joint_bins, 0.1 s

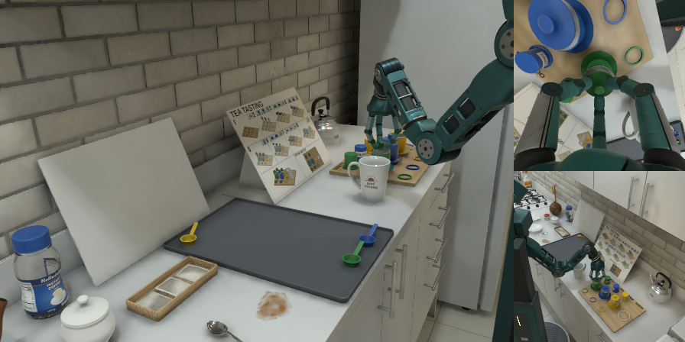R joints 81 32 107 -21 -103 -159, 117 -467 118, -1 0 -100, 38 92 0, 27, tips 0 -22 152, 19 11 153, -19 11 153. Torso joints 722. Base. Camera 899 746 539, -27 -90 -34, -95 30 -5

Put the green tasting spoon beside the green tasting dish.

128 130 129 128 126 127 48 128 128 128 128 128 128 128 128 128 128 128 128 128
